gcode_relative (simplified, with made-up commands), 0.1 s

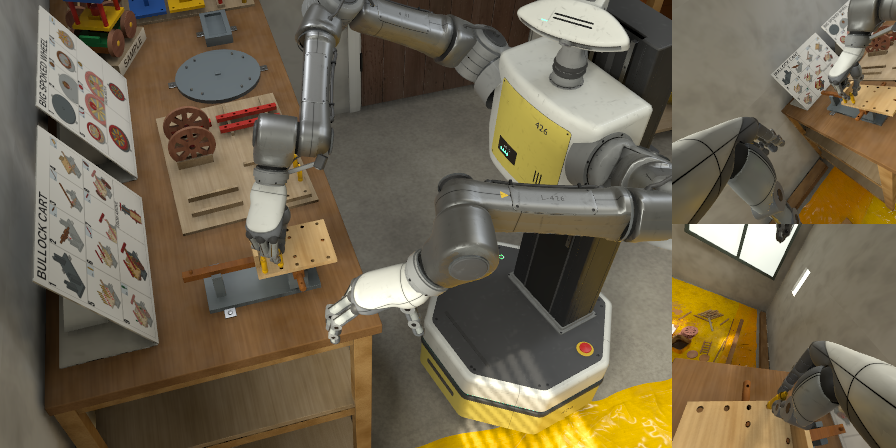R 721 1 143, -3 -1 -100, 69 73 -3, 0, tips 17 39 134, 17 62 135, 7 49 68, -11 47 60. L 688 321 293, 0 0 -100, -86 52 0, 104, tips 9 10 133, 25 -112 135, 7 -113 135, -11 -113 131. Base. Camera 996 826 1174, -29 -60 -74, -88 47 -3

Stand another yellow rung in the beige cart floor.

T1 G91 G1 X0.2 Y0.2 Z-3.5 A0.0 B0.0 C0.0 S0.0
